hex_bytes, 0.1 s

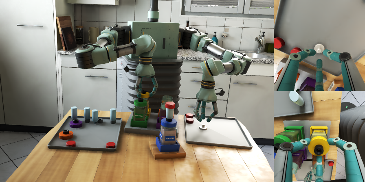R 48 383 1269, 0 100 0, 61 1 79, 51, tips 0 -35 146, 29 16 145, -28 16 145. L 331 466 1180, 0 100 -1, 82 0 -58, 25, tips 0 21 146, 18 -10 147, -18 -10 146. Base. Camera 525, 1 28 96, 100 -4 0

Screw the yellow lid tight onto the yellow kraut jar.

7FB7FC80280A802AA0BF4800800800800800800800800800800800800800800800D23800800800800800800800800800800800800
